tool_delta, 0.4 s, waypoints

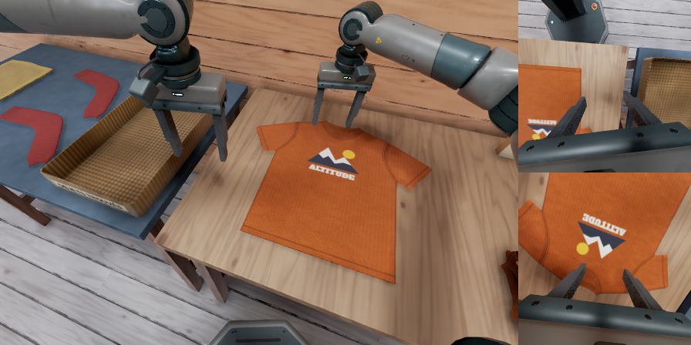R 214 457 561, 0 100 0, -99 0 13, 86. L -122 363 349, 0 100 0, -99 0 13, 86. Base. Camera 1359, 0 78 63, 100 0 0

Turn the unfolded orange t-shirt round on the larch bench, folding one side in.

R457515519500500512486 L539416562501500512486 B500500500
